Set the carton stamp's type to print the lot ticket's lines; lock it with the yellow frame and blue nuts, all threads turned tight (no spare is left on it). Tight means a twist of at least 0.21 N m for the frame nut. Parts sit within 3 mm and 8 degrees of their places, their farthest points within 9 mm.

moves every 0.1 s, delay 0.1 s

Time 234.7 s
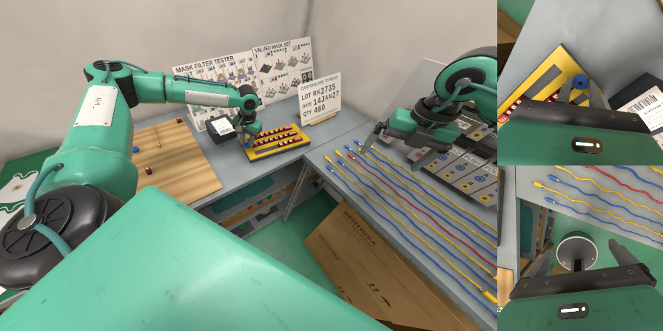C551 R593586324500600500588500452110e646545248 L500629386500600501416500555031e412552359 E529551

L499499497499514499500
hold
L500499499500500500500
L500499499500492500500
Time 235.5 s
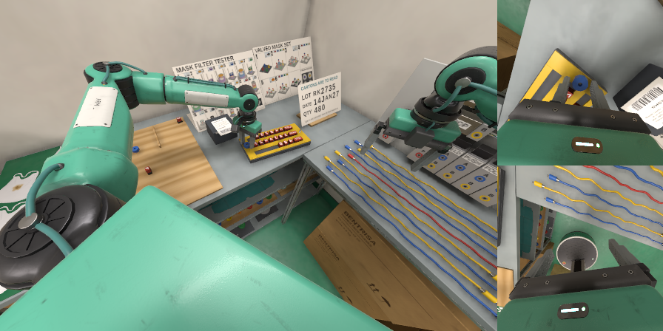C551 R593586324500600500588500452110e646545248 L499629385500600500415500553041e412552359 E529551

L500499499501440500500e502502501
L500500499500439500500
L500499499500439500500e503499501
L500499498500440501500
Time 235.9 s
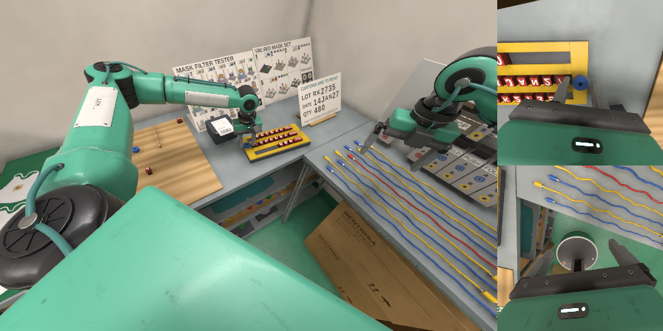C551 R593586324500600500588500452110e646545248 L500630385501600500409501459041e412552359 E529551

L500498499500440501500e503498501
L500499499500439500500
L500499499500439500500
L500499498500440501500e502501501
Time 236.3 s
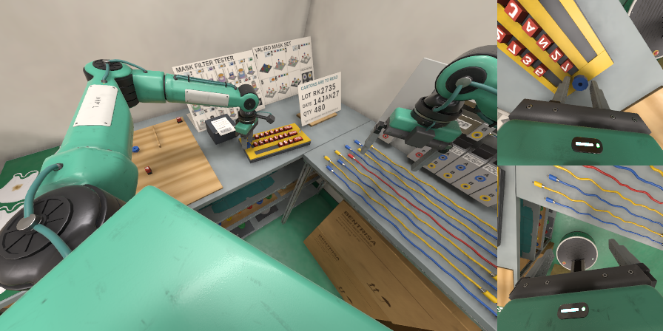C551 R593586324500600500588500452110e646545248 L500629385500600500464500407041e412551359 E529551

L500499499500440501500
L500499499500440501500e503497501
L500499499500439500500
L500498499501439500500
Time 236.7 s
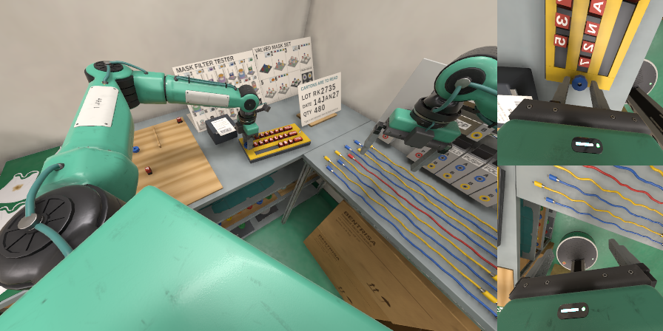C551 R593586324500600500588500452110e646545248 L500629385500600500550500413041e413551359 E529551

L500499499500440500500e503498501
L500499499500440500500
L501498499500439501500
L500499498500445501500
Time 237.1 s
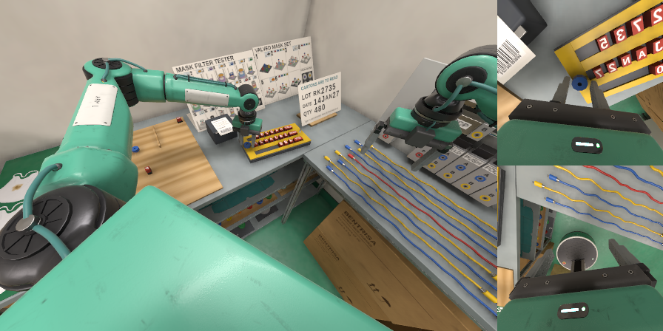C551 R593586324500600500588500452110e646545248 L500629385501600500599500484041e413551359 E529551

L500499499500455500500e502500501
L500499499500470500500
L500499499500486500500
hold
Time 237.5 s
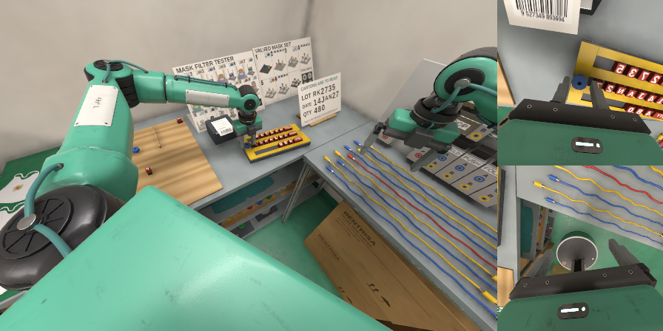C551 R593587324500600500588500452110e646545248 L500629385500600500587500549041e413552359 E529551

hold
L500499498500501500460
hold
hold
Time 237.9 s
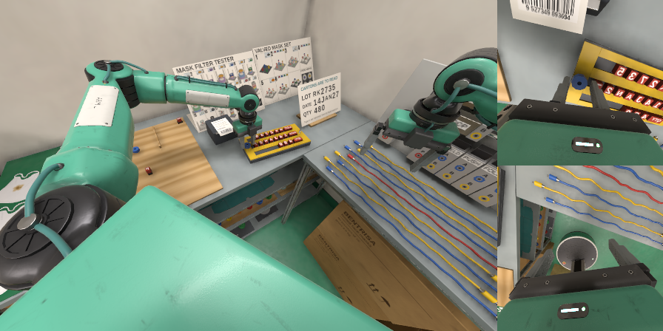C551 R593587324500600500588500452110e646545248 L500629385500600500586500551033e413552359 E529551

hold
L500499499501502500500
L500499499501514499500
L500499499500529499500
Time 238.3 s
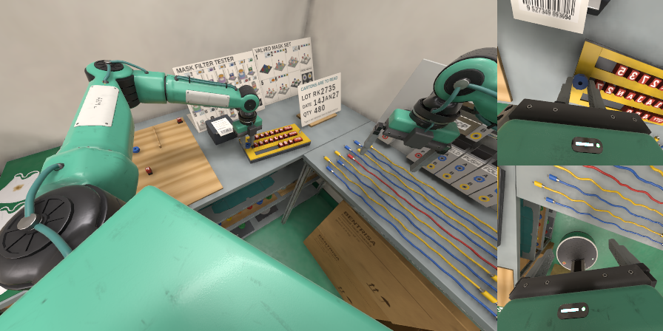C551 R593587324500600500588500452110e646545248 L500629385500600500586500550030e413552359 E529551

L500500499500545499500e503500501
L501500499500555499500
L501500499500560499500
L501499499500561499500e503500501
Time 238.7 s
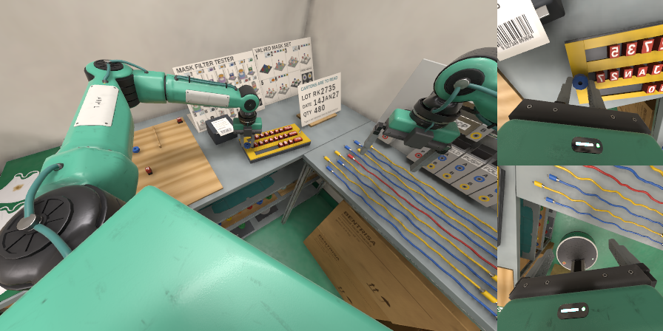C551 R593586324500600500588500452110e646545248 L500629385499600500600501493030e413552360 E529551

L501499499500560499500
L501499499500560498500
L502499499499561498500e500502500
L502499499499561499500
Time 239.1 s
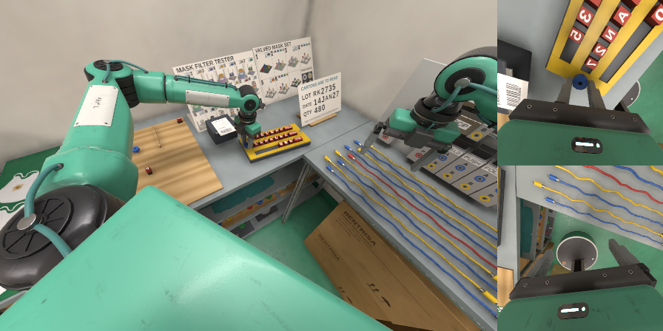C551 R593586324500600500588500452110e646545248 L499629385499600501547501412030e413552359 E529551

L502499498499560499500e502501501
L502499498499560499500
L502499498499561499500e503499501
L502499498499561499500
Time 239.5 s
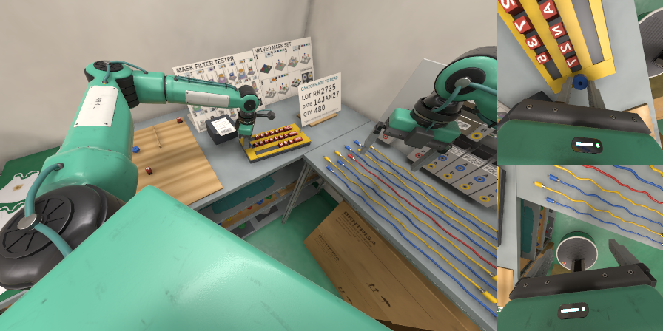C551 R593586324500600500588500452110e646545248 L499630385499600501472501404030e413552359 E529551

L502499497499560499500
L501499497499561499500e502502501
L501499497499561499500
L501499497499561500500e502501501
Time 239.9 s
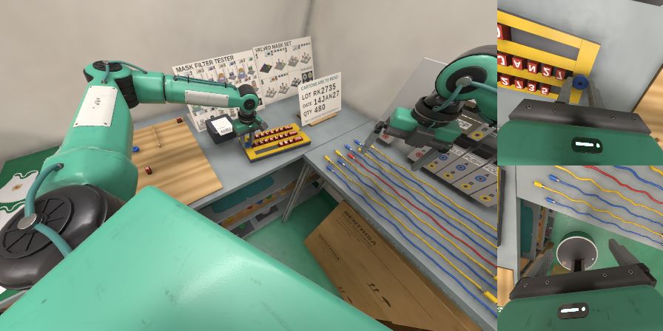C551 R593586324500600500588500452110e646545248 L499629385500600501407500462030e412552359 E529551

L500499497499560500500
L500499497499559500500e503500501
L500499497499550500500
L500499497500538500511
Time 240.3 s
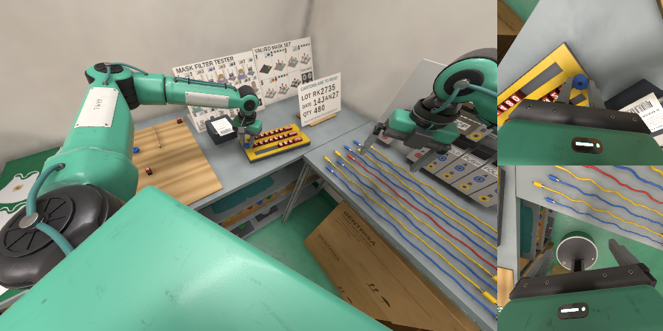C551 R593586324500600500588500452110e646545248 L500629385500600501417500556030e412552359 E529551

L499499497500522500500
hold
hold
L500499499499497500500
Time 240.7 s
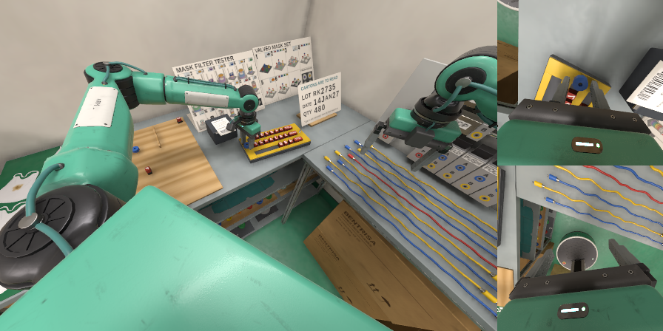C551 R593586324500600500588500452110e646545248 L499629385500600501435499576041e412552359 E529551

L500499499500485500500e503498501
L500499499500471500500
L500499499500456500500
L500499499500445500500e503499501
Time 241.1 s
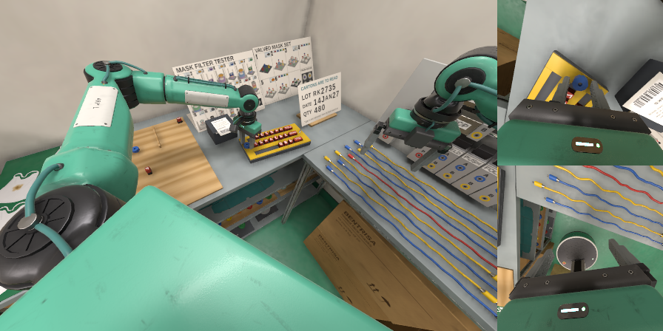C551 R593586324500600500588500452110e646545248 L499629385500600500420500560041e412552359 E529551

L500499499500441501500
L501498499500440501500
L500499498501439501500e502501501
L500499499501440501500
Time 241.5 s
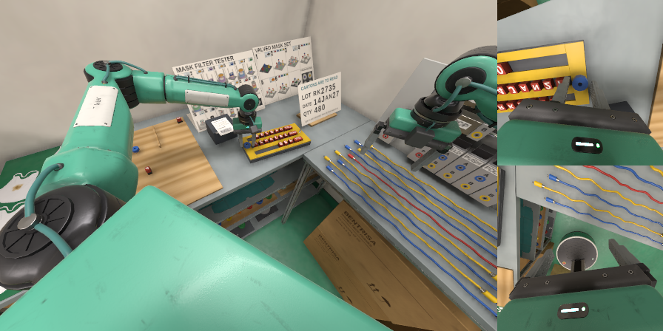C551 R593586324500600500588500452110e646545248 L500629385500600500402500481041e412552359 E529551

L500499499500440500500e503498501
L500499499500439500500
L500498499500439500500
L500499498500440501500e502501501
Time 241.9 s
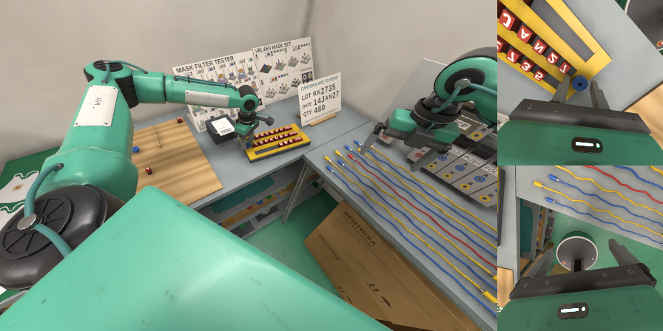C551 R593586324500600500588500452110e646545248 L500629385500600500454500411041e412552359 E529551

L500499498500440501500
L501499499500440500500e503498501
L500500499500440500500
L500498499500440501500
